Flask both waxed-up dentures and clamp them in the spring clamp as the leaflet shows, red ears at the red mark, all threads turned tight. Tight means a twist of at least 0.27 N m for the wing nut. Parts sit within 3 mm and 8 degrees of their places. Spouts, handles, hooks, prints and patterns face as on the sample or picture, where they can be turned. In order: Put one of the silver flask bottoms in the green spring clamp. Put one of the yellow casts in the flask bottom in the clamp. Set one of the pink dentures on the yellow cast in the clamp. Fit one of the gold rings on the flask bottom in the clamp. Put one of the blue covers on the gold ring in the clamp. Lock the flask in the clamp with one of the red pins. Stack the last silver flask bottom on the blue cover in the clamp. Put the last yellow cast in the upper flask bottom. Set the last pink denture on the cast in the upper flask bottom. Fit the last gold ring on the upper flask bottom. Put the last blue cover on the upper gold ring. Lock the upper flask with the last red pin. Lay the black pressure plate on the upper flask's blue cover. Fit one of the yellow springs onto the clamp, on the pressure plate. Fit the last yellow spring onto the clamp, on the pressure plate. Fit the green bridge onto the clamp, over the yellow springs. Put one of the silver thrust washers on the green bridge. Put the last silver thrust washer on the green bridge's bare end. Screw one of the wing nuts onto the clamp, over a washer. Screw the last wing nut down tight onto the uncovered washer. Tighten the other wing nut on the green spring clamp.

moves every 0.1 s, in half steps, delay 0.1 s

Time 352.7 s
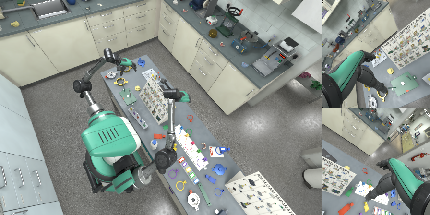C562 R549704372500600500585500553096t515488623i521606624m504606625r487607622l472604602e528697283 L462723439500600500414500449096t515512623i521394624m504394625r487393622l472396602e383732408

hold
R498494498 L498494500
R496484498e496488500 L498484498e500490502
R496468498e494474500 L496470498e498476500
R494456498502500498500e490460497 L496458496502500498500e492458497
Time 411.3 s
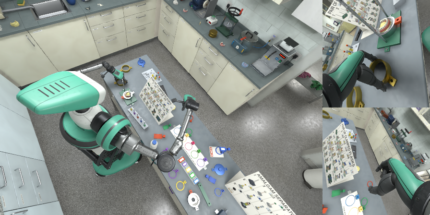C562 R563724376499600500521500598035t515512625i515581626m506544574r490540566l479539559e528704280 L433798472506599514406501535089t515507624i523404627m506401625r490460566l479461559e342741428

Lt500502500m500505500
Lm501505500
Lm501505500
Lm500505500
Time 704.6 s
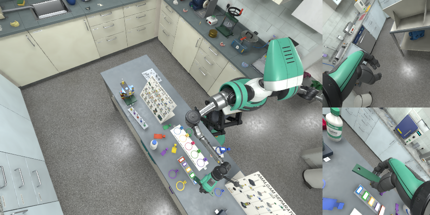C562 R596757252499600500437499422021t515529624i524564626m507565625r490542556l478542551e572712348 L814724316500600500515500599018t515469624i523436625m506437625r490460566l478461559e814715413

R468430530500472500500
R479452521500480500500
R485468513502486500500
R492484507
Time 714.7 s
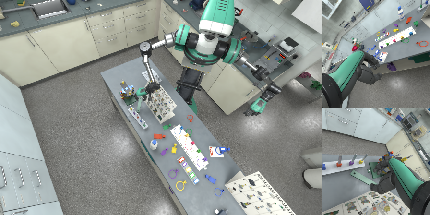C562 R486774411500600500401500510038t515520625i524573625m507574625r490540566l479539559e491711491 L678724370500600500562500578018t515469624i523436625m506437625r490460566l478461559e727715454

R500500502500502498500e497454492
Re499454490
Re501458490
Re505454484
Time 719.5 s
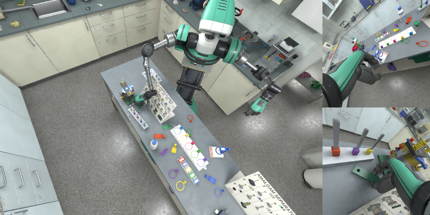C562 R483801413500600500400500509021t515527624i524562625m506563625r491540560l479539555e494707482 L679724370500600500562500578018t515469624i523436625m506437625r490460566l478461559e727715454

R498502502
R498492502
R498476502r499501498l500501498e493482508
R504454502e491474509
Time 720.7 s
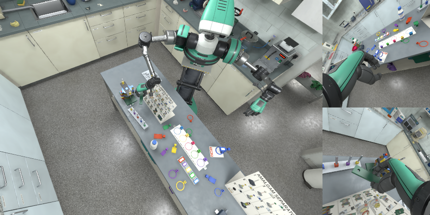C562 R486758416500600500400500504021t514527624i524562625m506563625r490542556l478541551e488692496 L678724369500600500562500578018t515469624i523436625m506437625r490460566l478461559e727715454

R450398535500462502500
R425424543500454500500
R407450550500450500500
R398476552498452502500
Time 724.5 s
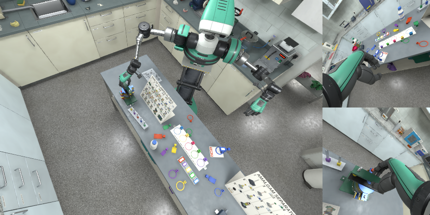C562 R454759433498600498415498448021t514527624i524562625m506563625r490543556l478541551e486700532 L679724370500600500562500578018t515469624i523436625m506437625r490460566l478461559e727715454

hold
hold
hold
hold
R500500500t502521494i498489497m500491497
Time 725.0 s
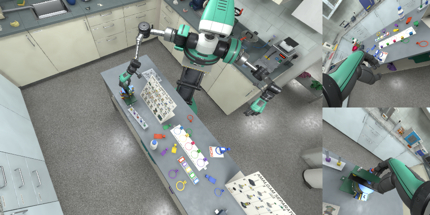C562 R454759433498600498415498448021t514527624i524562625m506563625r490543556l478541551e486700532 L679724370500600500562500578018t515469624i523436625m506437625r490460566l478461559e727715454

Rt501509498i499495499m500496499
Rt500499500i500501500m500501500
Rt500499500
Rt500499500i500502500m500502500
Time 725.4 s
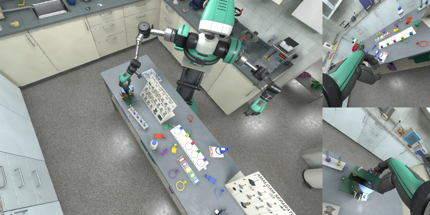C562 R454759433498600498415498448025t514524624i524563625m506565625r490543556l478541551e486700532 L678724370500600500562500578018t515469624i523436625m506437625r490460566l478461559e727715454

Rt500498500i500502500m500502500
Rt500496500i500505500m500504500
Rt500497500i500506500m500504500r500500503l501498502
Rt501500500m500504500r500499504l500498505
Rm500502500r500498507l500499504
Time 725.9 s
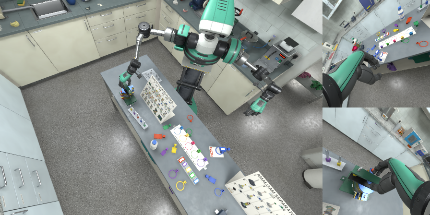C562 R454759433498600498415498448033t514521624i524569625m506569625r490543558l479540552e486700532 L678724370500600500562500578018t515469624i523436625m506437625r490460566l478461559e727715454

Rl500500503
Rr499500503l500501503
R500498502r500500502
R500482502r500500502l500500502
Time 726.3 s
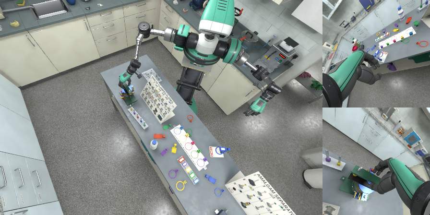C562 R454759433498600498415498448033t515523624i524570626m506570625r490541564l478540557e486700532 L678724370500600500562500578018t515469624i523436625m506437625r490460566l478461559e727715454

R500464502
R511450515500490500500r500499501
R524450534500476500500r500499501l501500501
R531462546500466500500
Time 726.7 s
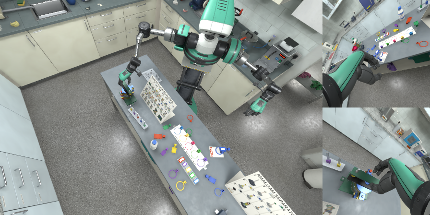C562 R455752435498600498417498444033t515523624i524570626m506570625r490541565l478540558e487701537 L678724369500600500562500578018t515469624i523436625m506437625r490460566l478461559e727715454

R533480546500466500500
R526492536500472500500l500499501
R516498525500480500500
R509498513
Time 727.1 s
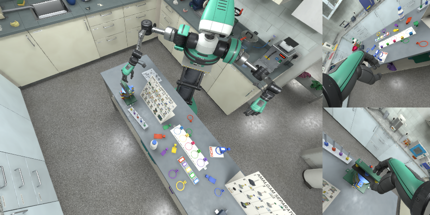C562 R461748444498600498431497427033t515523624i524570626m506570625r490540566l479539559e491704548 L679724370500600500562500578018t515469624i523436625m506437625r490460566l478461559e727715454

R504500504
hold
hold
hold
Rt500498501i499504501m500498499
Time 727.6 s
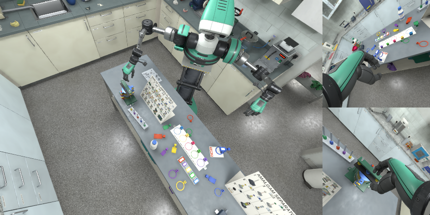C562 R462748445499600498433497426033t515523624i524570626m506570625r490540566l479539560e492704549 L678724370500600500562500578018t515469624i523436625m506437625r490460566l478461559e727715454

Rt500489502i497514502m499486490
Rt500476501i494526501m499476473
Rt501471498i494528497m500479462
Rt500477497i494520496m501488466
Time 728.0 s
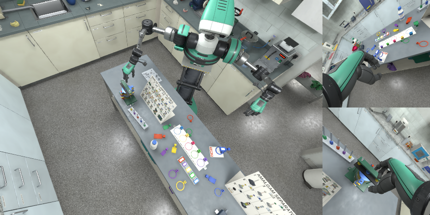C562 R462748445499600498433498426050t515506626i520592628m505550605r490540566l479539560e492704549 L678724370500600500562500578018t515469624i523436625m506437625r490460566l478461559e727715454

Rt500487497m501497480
Rm500498491
Rm500500495
Rm500500496
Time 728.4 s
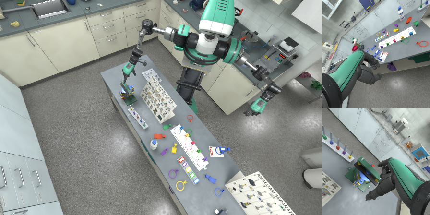C562 R462748445499600498433497426071t515488623i515606624m506543578r490540566l479539560e492704549 L678724370500600500562500578018t515469624i523436625m506437625r490460566l478461559e727715454

R502500502502498500500t500507501i500497501
R511506515502490500500t500513502i500492502
R522516531500482500500t501515500i500487501e522518537
R537530554500468500500t500512494i500486497e540530565
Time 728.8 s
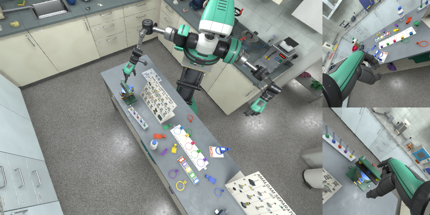C562 R463749446499600499437498423059t515497624i515600625m506543574r490540566l479539560e492704550 L678724369500600500562500578018t515469624i523436625m506437625r490460566l478461559e727715454

R551540573500456498500t500511489i500489493
R562552590500444498500t501511484i500489485
R566556594500438500500t501510488i501489486e579518583
R566562596500434500500t501512492i501490490e581520573
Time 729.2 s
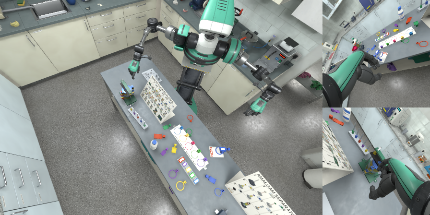C562 R474758462500600499465499406034t516514611i515581614m506543574r490540566l479539560e503709565 L678724370500600500562500578018t515469624i523436625m506437625r490460566l478461559e727715454

R564566594502432500500t500504499i500501501e574514559
R564568594502432500500t500504498i501496498m500500499r500500499l500500499e563492548
R564566594502432498500t500499500i500498499m500501500r500501500l501500500e544458539
R564566598502438498500t500502499i500498497r500501500e530432528
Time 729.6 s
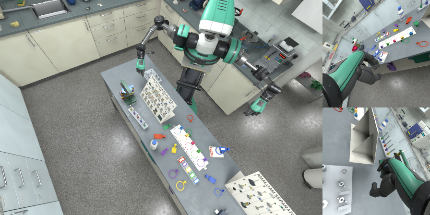C562 R489773484500600500519500402022t516521606i517574608m506543574r490540566l479539559e521709580 L678724370500600500562500578018t515469624i523436625m506437625r490460566l478461559e727715454

R562564598502446500500t500502500i500497500m500500501r500500501e521420519
R560564596502454500500t500501499i501496499m500499500r500499500e515428511
R557560586502460500500t500505498i501491497m500500497r500500497l500500498e506442502
R544560567502470500500t500499500i500499500m501500500r500500499l499500500e489458491
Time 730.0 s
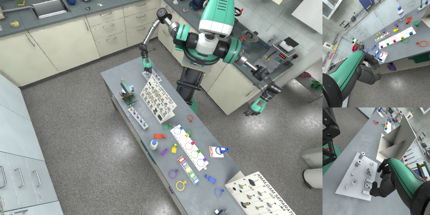C562 R500785501500600500548500412019t516523606i517571607m506543574r490540566l479539560e524697583 L679724370500600500562500578018t515469624i523436625m506437625r490460566l478461559e727715454

R527558544502480500500t501504500i501496500m500500499r500500499l500501499e473472482
R513548523502490498500t500499501i499503502m500500502r500500502l500500501e467486480
R503534508e475500484
R500516502e485498491
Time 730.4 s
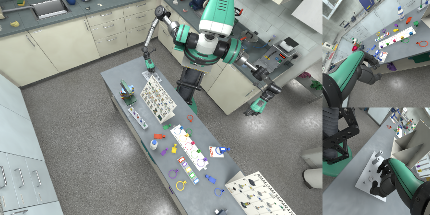C562 R505796509500600501558500419017t517524606i517570608m506544574r490540566l479539559e519691579 L678724370500600500562500578018t515469624i523436625m506437625r490460566l478461559e727715454

Ri500501500e496502498
hold
hold
hold
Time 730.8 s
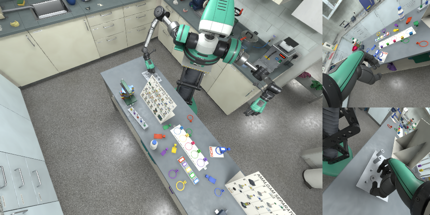C562 R505797510500600501558501419018t516524606i517570608m506544574r490540566l479539560e519691579 L679724370500600500562500578018t515469624i523436625m506437625r490460566l478461559e727715454

hold
R500500498
hold
R500498498
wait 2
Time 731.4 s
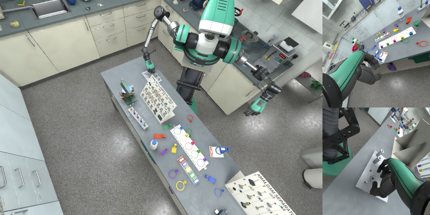C562 R505797509500600501558501419018t516524606i517570608m506544574r490540566l479539560e519691579 L679724370500600500562500578018t515469624i523436625m506437625r490460566l478461559e727715454

hold
R500516500500498502500e485502489
R500532498e471504480
R500536498e473508482
R498528500e483510489
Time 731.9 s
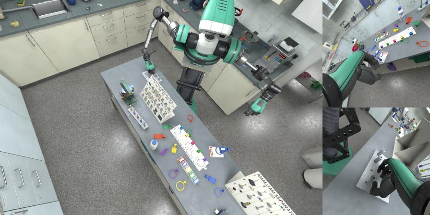C562 R505801509500600501559501419018t516524606i517570608m506544574r490540566l479539560e514692576 L679724370500600500562500578018t515469624i523436625m506437625r490460566l478461559e727715454

R500516500
hold
R500502502
hold
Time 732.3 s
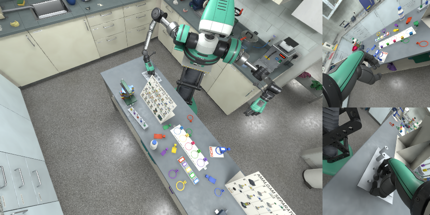C562 R505803509500600501559501419018t516524606i517570607m506544574r490540566l479539560e513693576 L679724370500600500562500578018t515469624i523436625m506437625r490460566l478461559e727715454

hold
Ri500500502
R500500502t501502500i500498501
Rt501505500i500496501
Ri501495500
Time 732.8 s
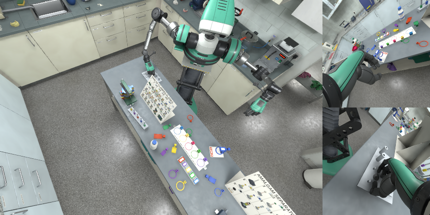C562 R505803509500600501559501419016t517525606i517569607m506544574r490540566l479539560e513693576 L679724370500600500562500578018t515469624i523436625m506437625r490460566l478461559e727715454

hold
Ri500495500
Rt500501500
Rt500502500i500496500
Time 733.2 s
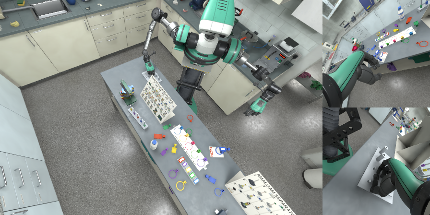C562 R505803509500600501559501419010t517529606i518564607m506544574r490540566l479539560e513693576 L679724370500600500562500578018t515469624i523436625m506437625r490460566l478461559e727715454

Rt500503500i500496500
Rt500501500i500498500
Rm500500499r500500499
Rt501502498i501497498m500500497r500500497l500501498
Rl501500497
Rt500503499i501495499m500500497r500500497l501500497
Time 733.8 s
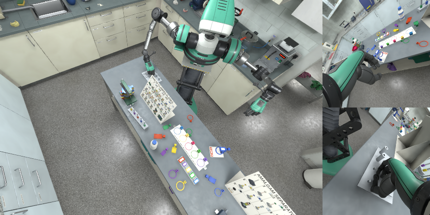C562 R505803509500600501559501419008t518530606i518563607m506544572r490540564l478539558e513693576 L679724370500600500562500578018t515469624i523436625m506437625r490460566l478461559e727715454

Rm500500497r500500497l500500498
Rm500500497l500501498
R500500502m500500497r500501498
R500490502
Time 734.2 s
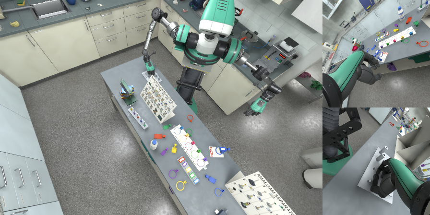C562 R505803509500600501559501419008t518530606i518563608m506544569r490540561l479539556e514693576 L679724370500600500562500578018t515469624i523436625m506437625r490460566l478461559e727715454

R498476498
R489460487
R476450474t500506498i501494497m500501499r499501498l500501498
R459446455m500501498
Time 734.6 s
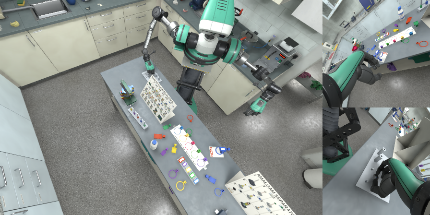C562 R504799508499600501559501419008t518530607i518562608m506544567r490541561l479540555e515690576 L678724370500600500562500578018t515469624i523436625m506437625r490460566l478461559e727715454

R444444440t500507497i501493497m500500497r500501497l500501498
R431444427
R425444423500504500500m500500498r500501498l500501498
R423442421500508500500
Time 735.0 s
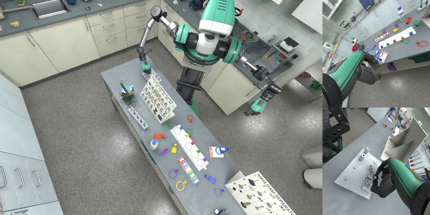C562 R492786495500600501559501419008t518530607i518562608m506544564r490542557l478541552e507690570 L679724370500600500562500578018t515469624i523436625m506437625r490460566l478461559e727715454

R425438421498510500500
R425436421498512500500
R423438423500516502500
R423438423500518502500
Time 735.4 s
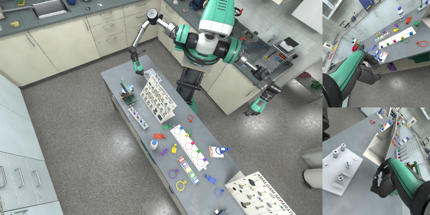C562 R478775480500600501553501416008t518530607i518562608m506544564r490543556l478542551e501691563 L678724370500600500562500578018t515469624i523436625m506437625r490460566l478461559e727715454

R425436423500518502500
R425434423500520500500
R427434425500520500500
R431436427500520502500
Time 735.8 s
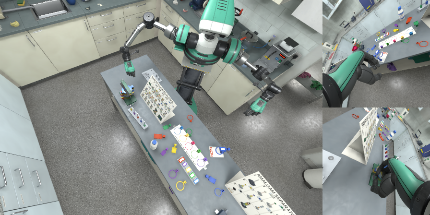C562 R460760462500600501540501408008t518530607i518562608m506544563r490543556l478542551e492694549 L678724370500600500562500578018t515469624i523436625m506437625r490460566l478461559e727715454

R434442432500520502500
R442462440500516502500
R453484453500512502500
R474506472500508502500
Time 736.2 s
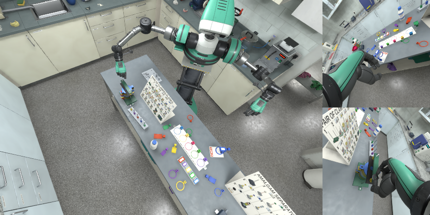C562 R449751450500600502529501404008t518530607i518562608m506544563r490543556l478542551e488696539 L678724370500600500562500578018t515469624i523436625m506437625r490460566l478461559e727715454

R491516491
R498516502
hold
hold
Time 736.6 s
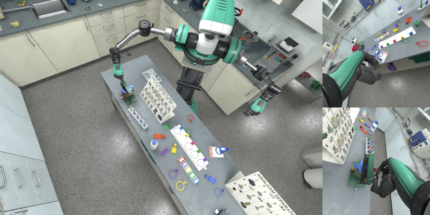C562 R445753446499600502526502403008t518530607i518562608m506544563r490543556l478542551e487697534 L678724370500600500562500578018t515469624i523436625m506437625r490460566l478461559e727715454

hold
hold
R502504498506500498500
R502508498510500497500
R502510496508500499500
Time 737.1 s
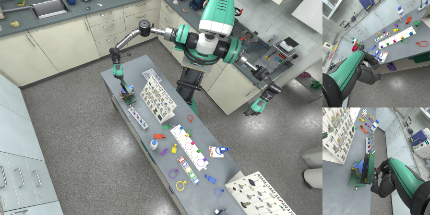C562 R445753446500600504526504403008t518530607i518562608m506544563r490543556l478542551e486697534 L679724370500600500562500578018t515469624i523436625m506437625r490460566l478461559e727715454

R500512498504500500500
R500512500502500500500
R500512500
R500512500502500500500
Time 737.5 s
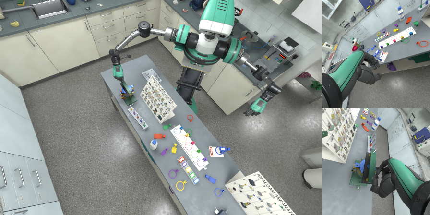C562 R445756446501600507526507404008t518530607i518562608m506545563r490543556l478542551e486698531 L678724370500600500562500578018t515469624i523436625m506437625r490460566l478461559e727715454

R500512500
R500510500
R500510500
R500512500
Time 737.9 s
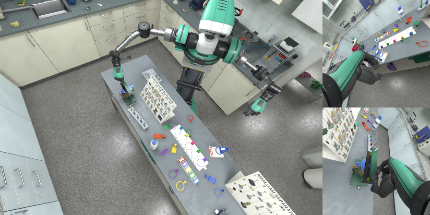C562 R445759446500600508526508404008t518530607i518562608m506544563r490543556l478542551e486698531 L678724370500600500562500578018t515469624i523436625m506437625r490460566l478461559e727715454

R500512500
R500512500
R500512502
R502508502
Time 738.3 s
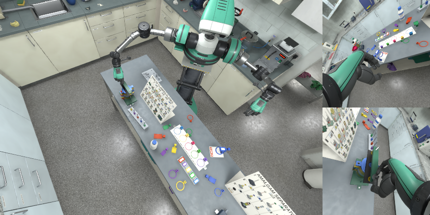C562 R445761446500600508526508404008t518530607i518562608m506544563r490543556l478542551e486699531 L678724370500600500562500578018t515469624i523436625m506437625r490460566l478461559e727715454

hold
R500502500
R500500500
hold
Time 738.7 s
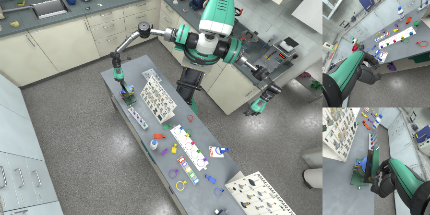C562 R445762446501600508526507404008t517530607i518562608m506544563r490543556l478542551e486699531 L679724370500600500562500578018t515469624i523436625m506437625r490460566l478461559e727715454

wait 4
Rt501505498i501495498
Rt500501500i500499500
Rt500499500i500501500
Rt500498500i500502500
